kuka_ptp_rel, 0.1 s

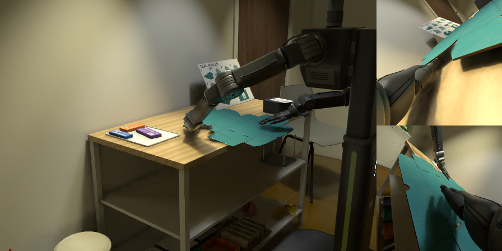R joints -16 41 -39 126 3 -34 19, 319 -75 791, 22 19 -96, 73 62 29, 25, tips 46 87 62, 22 121 81, 4 129 85, -14 119 86, -34 104 70. L joints 62 36 -108 52 17 25 59, 618 203 768, 26 -28 -93, -64 67 -38, 23, tips 47 -87 63, 22 -117 85, 3 -128 86, -15 -122 82, -33 -101 74. Torso joints 758. Base. Camera -521 1587 1339, 62 -73 -27, -76 -64 -1

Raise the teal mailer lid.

R: PTP_REL {A1 0.31, A2 -1.33, A3 0.13, A4 -1.75, A5 -0.60, A6 0.26, A7 0.20}
R: GRIP(25.3)
L: PTP_REL {A1 0.00, A2 0.03, A3 0.01, A4 0.06, A5 0.00, A6 -0.03, A7 -0.02}
L: GRIP(23.1)
